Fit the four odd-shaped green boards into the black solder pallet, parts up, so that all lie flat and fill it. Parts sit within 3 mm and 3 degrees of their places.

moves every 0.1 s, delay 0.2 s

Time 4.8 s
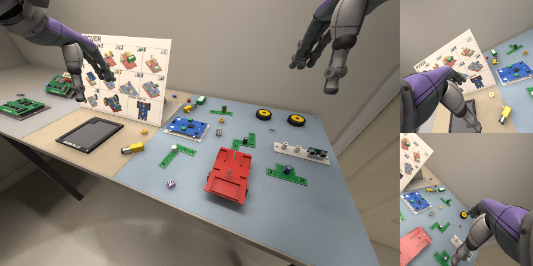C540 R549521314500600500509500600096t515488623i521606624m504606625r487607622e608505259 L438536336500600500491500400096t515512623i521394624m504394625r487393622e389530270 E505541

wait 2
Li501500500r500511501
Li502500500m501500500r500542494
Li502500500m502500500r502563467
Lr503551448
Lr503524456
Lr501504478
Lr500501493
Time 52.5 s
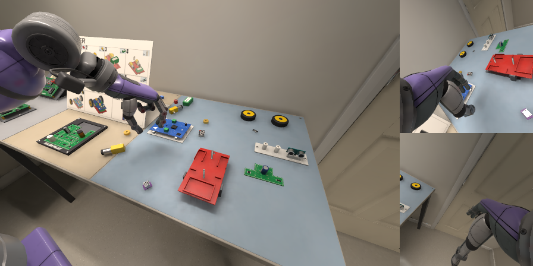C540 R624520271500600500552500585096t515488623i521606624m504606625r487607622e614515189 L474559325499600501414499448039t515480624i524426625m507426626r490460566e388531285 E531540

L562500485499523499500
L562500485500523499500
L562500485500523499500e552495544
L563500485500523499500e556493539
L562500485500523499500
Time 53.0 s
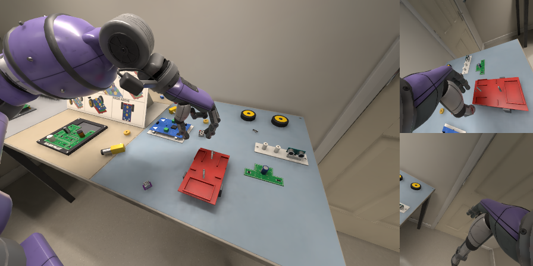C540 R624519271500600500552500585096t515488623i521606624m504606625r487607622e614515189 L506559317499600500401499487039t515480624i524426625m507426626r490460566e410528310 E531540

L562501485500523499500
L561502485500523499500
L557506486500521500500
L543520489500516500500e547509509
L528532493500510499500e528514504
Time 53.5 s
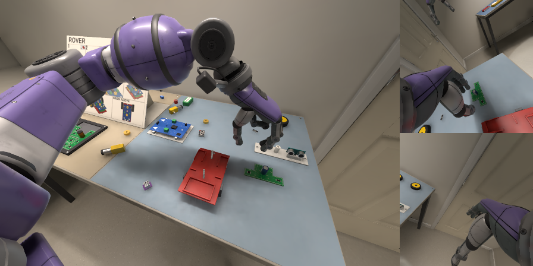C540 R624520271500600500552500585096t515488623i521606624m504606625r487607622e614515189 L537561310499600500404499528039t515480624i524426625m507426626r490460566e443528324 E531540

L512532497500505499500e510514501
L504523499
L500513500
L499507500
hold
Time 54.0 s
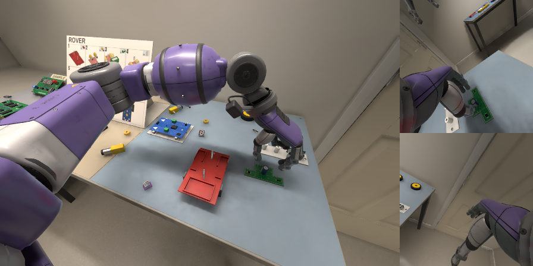C540 R624520271500600500552500585096t515488623i521606624m504606625r487607622e614515189 L545573308500600500407500537039t515480624i524426625m507426626r490460566e451534325 E531540

L500500500
L500500500
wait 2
L500505500t500495500i500505500m500506500
L500510501
L500514501i500505500m500506500
L500515501t500497500i500505500m500506500
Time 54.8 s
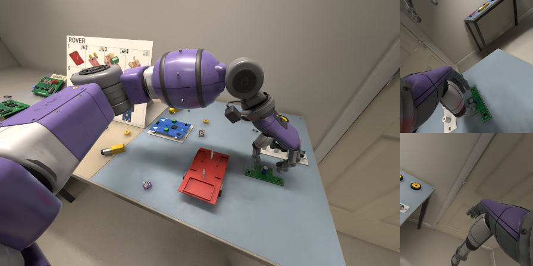C540 R624520271500600500552500585096t515488623i521606624m504606625r487607622e614515189 L545576308500600500407500537032t515477624i524429625m507430626r490460566e450535325 E531540

L500513500t500497500i500505500m500506500
L500509500t500497500i500505500m500506499
L500505500t500497500i500505500m500506499
Lt500497500i500505500m500505500
Lt499496500i500505500m500504500
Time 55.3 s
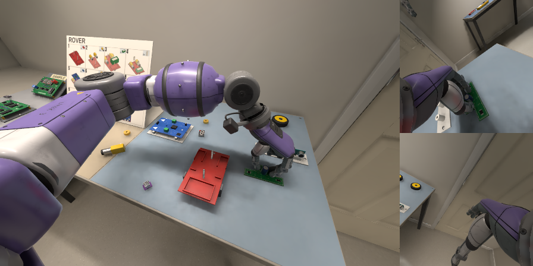C540 R624520271500600500552500585096t515488623i521606624m504606625r487607622e614515189 L545581308500600500407500537020t516472624i524437625m507439625r490460566e450538325 E531540

Lt499496500i500505500m500505500
Lt500496500i500505500m500505500
Lt500498500i500505500m499500500
Lt500501500i500506500
L500499500t500497499i499501499m500502499
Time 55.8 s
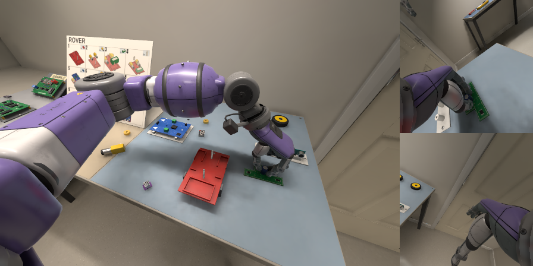C540 R624520271500600500552500585096t515488623i521606624m504606625r487607622e614515189 L545581308500600500407500537011t515469625i524443626m507444626r490460566e450538325 E531540

L500491500t501494499i499501499m500504499r500500498
L500481500r500500497
L500470500
L500465500t500496499r500499498e501482501
L500465500t499496499i499502499e504480500
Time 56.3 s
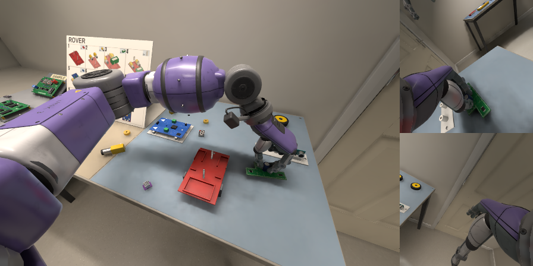C540 R624520271500600500552500585096t515488623i521606624m504606625r487607622e614515189 L545574308500600500407500537009t516468625i524444626m506444626r490460563e450535325 E531540

L500470500
L501476500
L500485500
L500491500
hold
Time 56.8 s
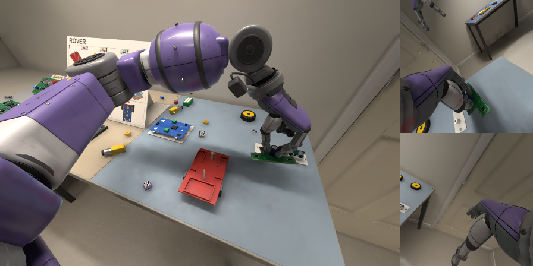C540 R624520271500600500552500585096t515488623i521606624m504606625r487607622e614515189 L545561308500600500407500537009t515468625i523444625m506444626r490459562e452529325 E531540

hold
L488497503500494500500
L475494506500487500500
L458490511500479500500
L447488514500473500500e440491486
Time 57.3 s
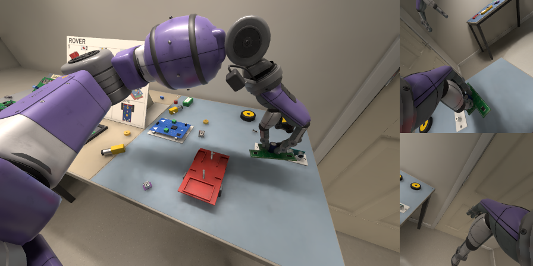C540 R624520271500600500552500585096t515488623i521606624m504606625r487607622e614515189 L540559309500600500404500529009t515468625i523444625m506444626r490459562e446528324 E531540

L441488516500470500500e436492479
L439490518500468500500e437497474
L441493519500469500500e443500470
L440497520499469501500
L441500521499469501500
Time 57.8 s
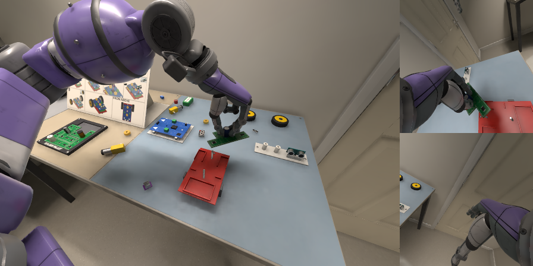C540 R624520271500600500552500585096t515488623i521606624m504606625r487607622e614515189 L511553318501600500403501477009t515468625i523444625m506444626r490459562e415525313 E531540

L440503522500468501500
L441506522500468501500
L441508522500468501500t498496499i500502500m500503499r500500499
L442509521500469501500
L442509520500469501500
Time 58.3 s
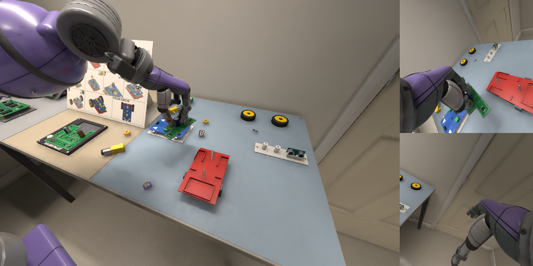C540 R624520271500600500552500585096t515488623i521606624m504606625r487607622e614515189 L481555329501600500430500428009t515468625i523444625m506444626r490459562e393529294 E531540

L444508518500469501500e481508469
L444507517500468501500e485508471
L446505516500469500500e489505475
L446503516500469501500e490503478
L445501515500469501500e493504483
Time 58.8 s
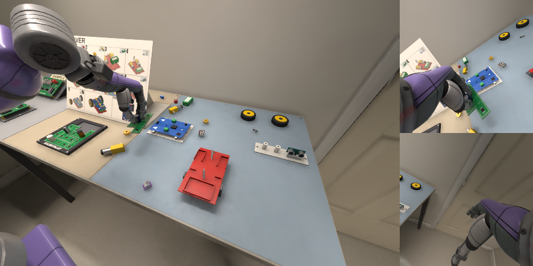C540 R624519271500600500552500585096t515488623i521606624m504606625r487607622e614515189 L451559338501600500480500402009t514468625i524444626m506444626r490459561e383533276 E531540

L445501515500468501500
L448500515500469501500
L448500516500468501500
L448499517500468501500
L450500518499469502500
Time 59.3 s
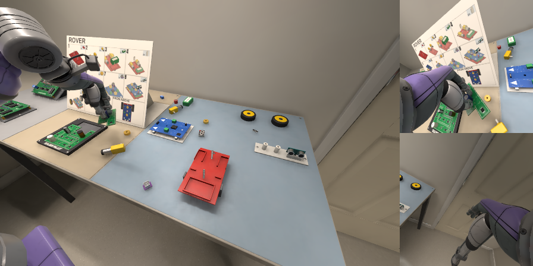C540 R624520271500600500552500585096t515488623i521606624m504606625r487607622e614515189 L423559346501600500535499406009t514468625i524444626m506444626r490459561e381533270 E531540

L451501519498469503500e505498515
L453506518497470503500t501496499i500501499e507500519
L463519515497476502500
L475530511498483502500
L488531506499491502500
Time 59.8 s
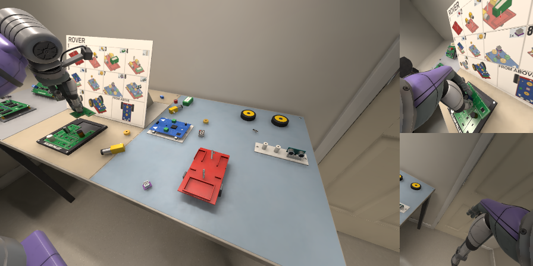C540 R624519271500600500552500585096t515488623i521606624m504606625r487607622e614515189 L399562354499600495577498437009t515468625i524444625m506444626r490459561e383532275 E531540

L497523502
L500514501500500500500
L500506500
hold
hold
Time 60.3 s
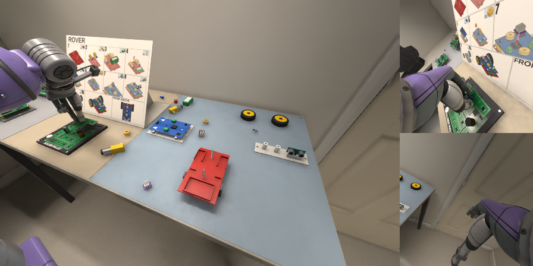C540 R624519271500600500552500585096t515488623i521606624m504606625r487607622e614515189 L395573355498600494582498443009t515468625i524444625m506444626r490459561e383531276 E531540

L501500500
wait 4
L500503501500500501500
L499507501500500502500
L499511501
L500512500
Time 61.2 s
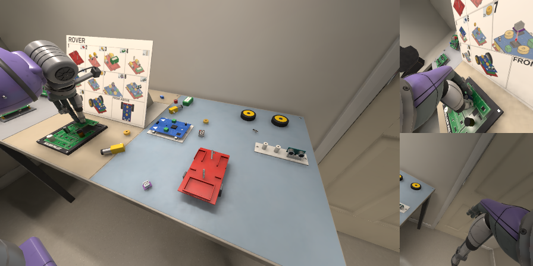C540 R624519271500600500552500585096t515488623i521606624m504606625r487607622e614515189 L395574355497600494582499443009t515468625i524444625m506444626r490459561e383531276 E531540

L500510500
L500507500
L500505500
L500504500
hold
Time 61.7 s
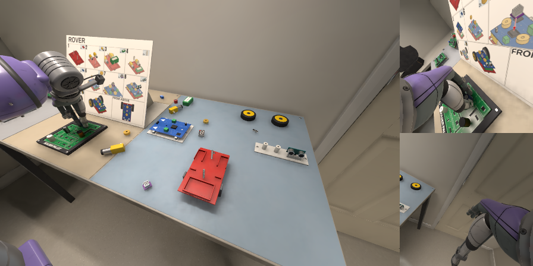C540 R624519271500600500552500585096t515488623i521606624m504606625r487607622e614515189 L395579355496600494582500443009t515468625i524444625m506444626r490459561e383531276 E531540

L500501500
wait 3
L500500500t499496499
hold
hold
Lt499498499i500501500m500502499
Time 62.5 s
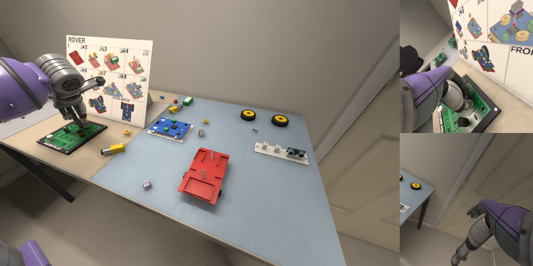C540 R624519271500600500552500585096t515488623i521606624m504606625r487607622e614515189 L395580355496600494582500443009t515468625i524444625m506444626r490459561e383531276 E531540

Lt501500500i500499500m500501500
Lt500501500m500499500
Lt500502500i500498500m500498500
Lt500502500i500497500m500497500
Lt500503500i500497500m500497500
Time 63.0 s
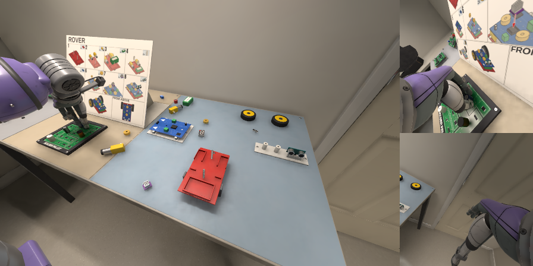C540 R624519271500600500552500585096t515488623i521606624m504606625r487607622e614515189 L395580355496600494582500443012t515470625i524443625m506443626r490459561e383531276 E531540

Lt500506500i500491500m500490500r500500502
Lt500504500r500501503
Lt500501500r500501504
hold
hold
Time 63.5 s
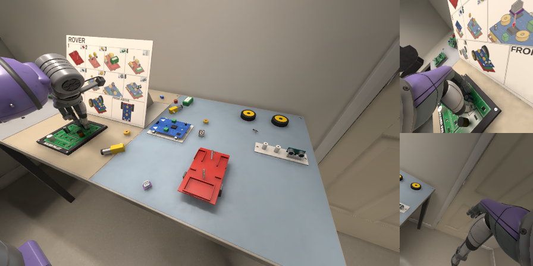C540 R624519271500600500552500585096t515488623i521606624m504606625r487607622e614515189 L395579355496600494582500443027t515475625i524434625m506433626r490460564e383531276 E531540

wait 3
L500485500t500504500i500495500m500495500
L501469500t500506500i500493500m500493500
L505455497501501500500t500506500
L511451494
L524452487501501499500e504502511
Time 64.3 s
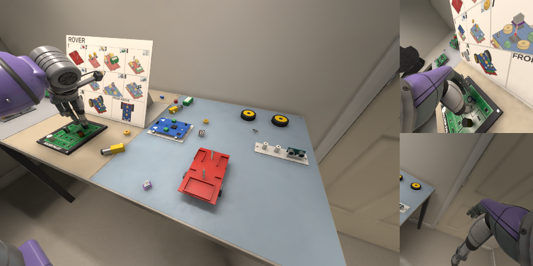C540 R624519271500600500552500585096t515488623i521606624m504606625r487607622e614515189 L396571355496600494582500443036t515478625i524428625m506427626r490460565e384531276 E531540

L536459481501501499500m500500499e505502511
L534471481501501499500e505495509
L525482486e503485503
L521486489500501499500e502480501
L520488490e503478501
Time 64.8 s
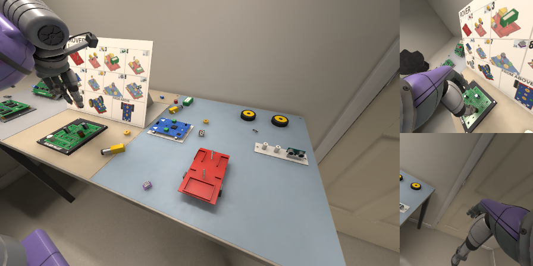C540 R624520271500600500552500585096t515488623i521606624m504606625r487607622e614515189 L409551348498600497581500441040t515480625i524426625m506426625r490460565e385529280 E531540

L521486489501501499500e502476498
L524483487501501499500e504473499
L528479484502501499500e506470499
L530480484501501499500e508470501
L526483487501501499500e507474500
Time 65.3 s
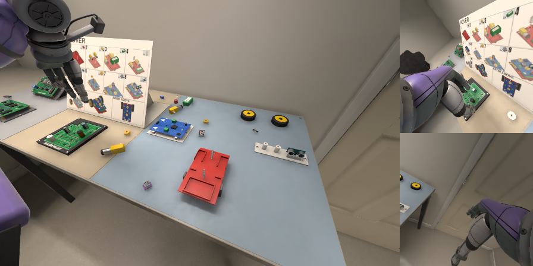C540 R624519271500600500552500585096t515488623i521606624m504606625r487607622e614515189 L420544342498600498580500440040t515480625i524426625m506426625r490460565e387516280 E531540

L517488492e506479499
L509493496e503484496
L504497498500500499500e502488495
hold
hold
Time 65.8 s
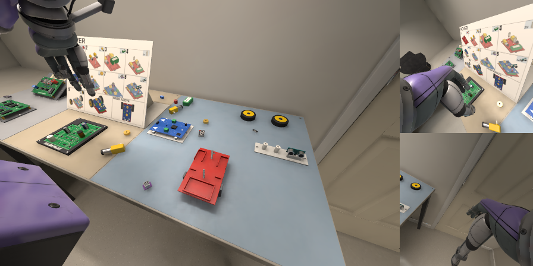C540 R624520271500600500552500585096t515488623i521606624m504606625r487607622e614515189 L430537337499600500580501439040t515480625i524426625m506426625r490460565e390505279 E531540

hold
hold
hold
hold
hold
